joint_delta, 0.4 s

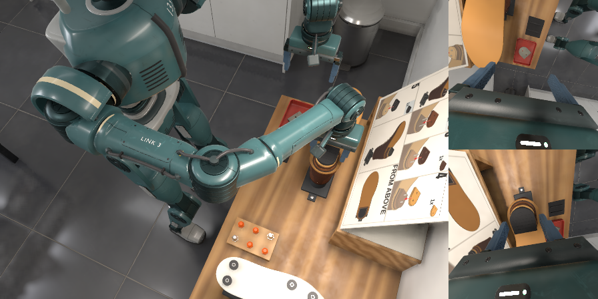R joints 89 5 -95 65 -89 85 -30, 530 8 231, 0 -1 -100, -100 1 0, 64. L joints 91 48 -86 113 92 -94 -25, 418 184 296, 0 0 -100, -100 0 0, 110. Torso joints 480. Base. Camera 529 -454 1054, -26 40 -88, 91 40 -9

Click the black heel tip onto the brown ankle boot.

R510502505502507510500499 B500500500
